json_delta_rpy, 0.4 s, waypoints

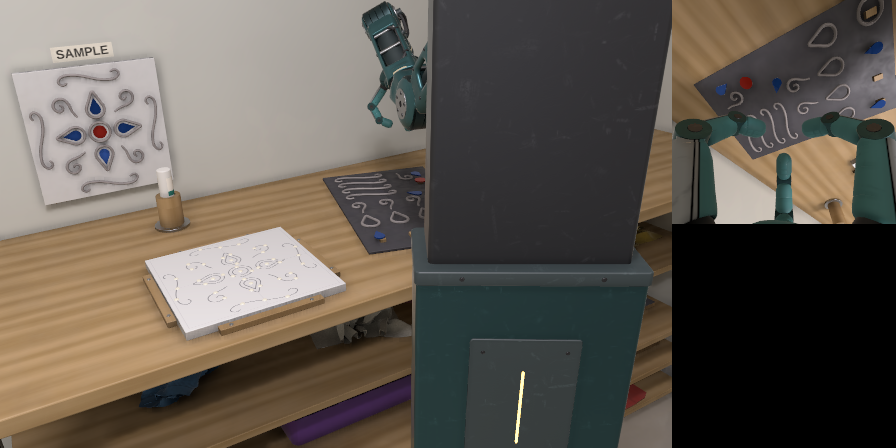R 609 116 168, 0 0 -100, -79 61 0, 45, tips 0 -31 136, 27 15 136, -26 15 136. Base. Camera -727 140 538, 91 9 -41, 8 -100 -4

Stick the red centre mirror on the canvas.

{"arm": {"position": {"x": -1.5, "y": 0.7, "z": 0.3}, "rotation": {"roll": 0.0, "pitch": -0.1, "yaw": 0.0}, "thumb": {"thumb_x": 0.0, "thumb_y": 0.5, "thumb_z": 0.0}, "index": {"index_x": -0.1, "index_y": -0.2, "index_z": -0.1}, "middle": {"middle_x": 0.6, "middle_y": -0.6, "middle_z": -0.1}}, "base": {"forward": 66.2, "left": -4.3, "turn_left": -7.9}}
